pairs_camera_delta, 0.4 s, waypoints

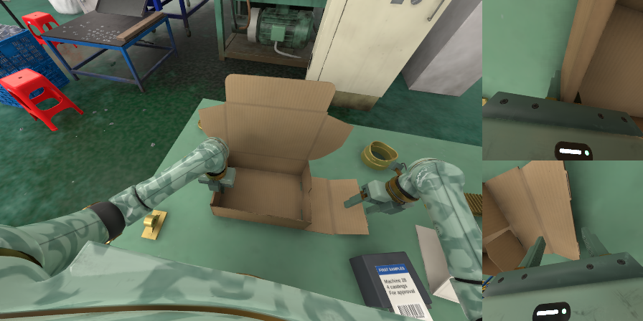R 371 147 577, -26 53 81, 95 28 12, 70. L -74 102 647, 0 57 82, 99 13 -9, 9. Base. Head 11 54. Camera 609, 0 -58 -81

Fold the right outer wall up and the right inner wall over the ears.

R: position x=-21 y=-1 z=+5 rotation rx=-0.1 ry=-0.2 rz=+0.1 grip=-14 | L: position x=-1 y=+4 z=+5 rotation rx=-0.4 ry=+0.4 rz=-0.3 grip=-1 | base forward=+0 left=+0 turn_left=+0.0
